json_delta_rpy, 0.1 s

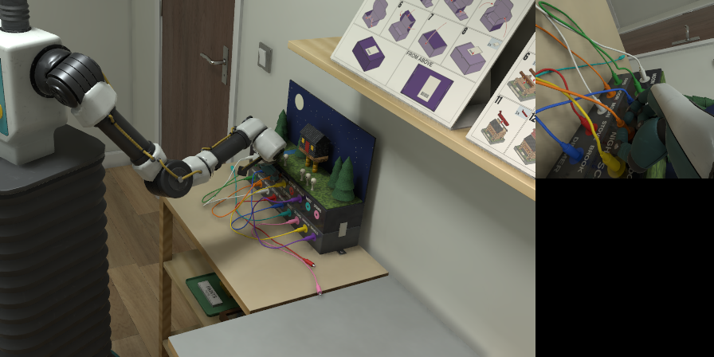R 596 -345 107, 49 -19 -85, 38 93 1, 1, tips 19 35 107, 19 57 108, 6 45 63, -10 43 55, -22 42 50. Base. Camera -898 -1350 1067, 73 50 -47, 60 -80 8

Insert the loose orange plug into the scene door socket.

{"arm": {"position": {"x": 1.1, "y": 0.1, "z": 0.2}, "grip": 0.00}}
